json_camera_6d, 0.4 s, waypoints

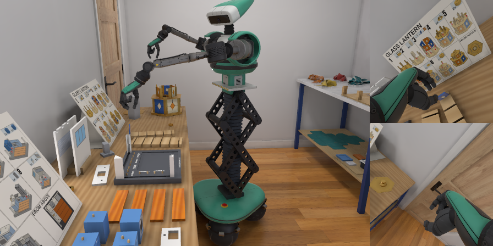R -229 -486 2176, 2 96 29, -99 6 -13, 19, tips 15 24 124, 15 71 125, 6 43 74, -10 40 66, -22 39 59. L -270 -82 1485, 4 95 30, 100 -6 7, 17, tips 15 -31 125, 24 -63 125, 6 -63 125, -10 -40 66, -21 -39 60. Base. Camera 513, -2 -96 -30
{"right": {"position": [-0.229, -0.486, 2.176], "rotation": [0.141, 0.286, -0.948, -0.990, 0.057, -0.130], "gripper": 0.019, "thumb": [0.015, 0.024, 0.124], "index": [0.015, 0.071, 0.125], "middle": [0.006, 0.043, 0.074], "ring": [-0.010, 0.040, 0.066], "little": [-0.022, 0.039, 0.059]}, "left": {"position": [-0.270, -0.082, 1.485], "rotation": [-0.082, -0.297, 0.951, 0.996, -0.061, 0.066], "gripper": 0.017, "thumb": [0.015, -0.031, 0.125], "index": [0.024, -0.063, 0.125], "middle": [0.006, -0.063, 0.125], "ring": [-0.010, -0.040, 0.066], "little": [-0.021, -0.039, 0.060]}, "base": [0.000, 0.000, 0.000]}

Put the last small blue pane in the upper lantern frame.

{"right": {"position": [-0.230, -0.486, 2.177], "rotation": [0.141, 0.285, -0.948, -0.990, 0.057, -0.130], "gripper": 0.019, "thumb": [0.014, 0.023, 0.124], "index": [0.015, 0.071, 0.125], "middle": [0.006, 0.044, 0.074], "ring": [-0.010, 0.040, 0.066], "little": [-0.021, 0.039, 0.059]}, "left": {"position": [-0.279, -0.012, 1.486], "rotation": [-0.116, -0.291, 0.950, 0.993, -0.061, 0.102], "gripper": 0.017, "thumb": [0.015, -0.030, 0.125], "index": [0.024, -0.062, 0.125], "middle": [0.007, -0.063, 0.125], "ring": [-0.010, -0.040, 0.066], "little": [-0.021, -0.039, 0.060]}, "base": [0.000, 0.000, 0.000]}
